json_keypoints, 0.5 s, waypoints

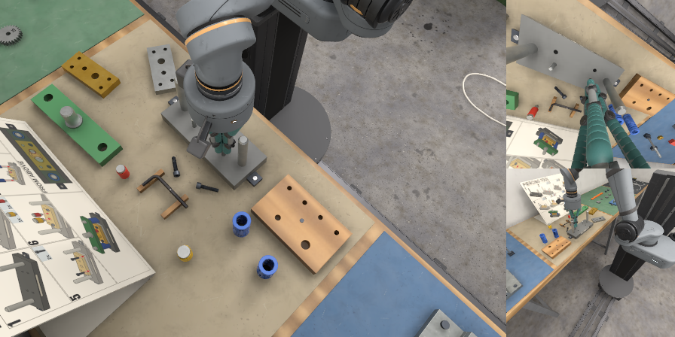R 170 -446 942, 0 -1 -100, 36 93 0, 2. Base. Camera 405 -645 1564, -24 31 -92, 71 70 5
{"arm": {"points": [169.4, -445.3, 1062.2, 165.8, -456.2, 942.2, 173.7, -435.7, 942.1]}, "base": [0.0, 0.0, 0.000]}

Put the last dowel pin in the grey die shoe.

{"arm": {"points": [154.8, -412.3, 1080.4, 141.1, -451.7, 963.6, 164.2, -393.9, 958.1]}}
